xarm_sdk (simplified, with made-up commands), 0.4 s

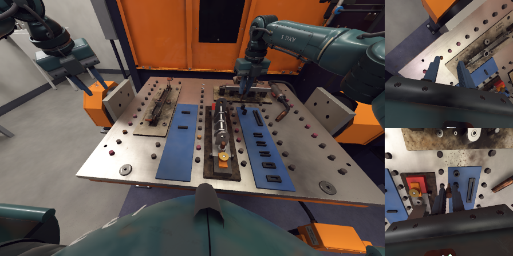R 621 -166 113, 1 -1 -100, 20 -98 1, 14. L 457 341 187, 27 0 -96, 63 -76 18, 38. Base. Head 5 45. Camera 110 7 382, 70 6 -71, 9 -100 0
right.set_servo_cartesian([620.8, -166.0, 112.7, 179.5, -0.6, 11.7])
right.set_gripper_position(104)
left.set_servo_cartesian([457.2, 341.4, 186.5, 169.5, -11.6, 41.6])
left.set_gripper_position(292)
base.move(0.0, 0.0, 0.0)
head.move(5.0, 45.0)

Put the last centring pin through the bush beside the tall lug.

right.set_servo_cartesian([572.4, -91.4, 113.1, 179.9, -0.3, 2.9])
right.set_gripper_position(0)
left.set_servo_cartesian([457.1, 341.4, 186.5, 169.6, -11.5, 41.6])
base.move(-0.1, 0.0, 0.0)
head.move(4.9, 44.9)
